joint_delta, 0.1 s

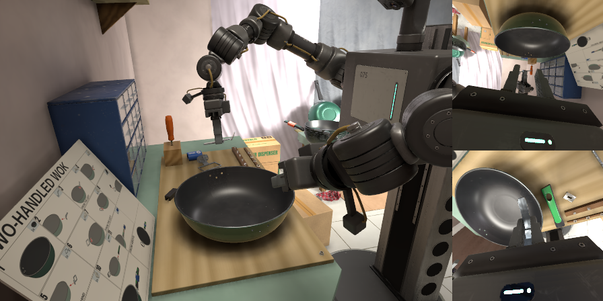R joints 122 6 -126 78 -51 43 2, 594 -60 199, -4 20 -98, -23 -96 -18, 13. L joints 107 71 -104 110 -36 34 65, 512 282 221, 20 -81 -55, 98 17 12, 32. Torso joints 595. Base. Camera 695 733 475, -14 -92 -36, -98 17 -5

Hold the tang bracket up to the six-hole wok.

R501485498503534503433487 L433472513450588533553500 B500500500
